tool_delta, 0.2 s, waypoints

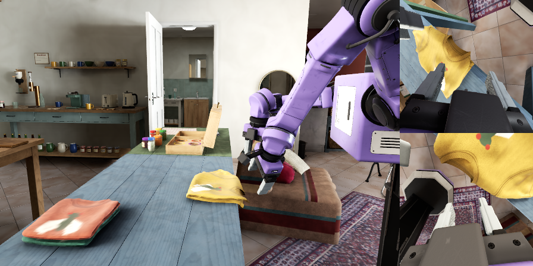R 199 270 939, -8 99 6, -71 -10 70, 47. L 183 294 787, -11 81 58, 20 59 -79, 78. Base. Camera 1197, 0 19 98, 100 0 0

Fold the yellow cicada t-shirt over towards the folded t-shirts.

R489533506506501478500 L506509506511494494500 B500500500
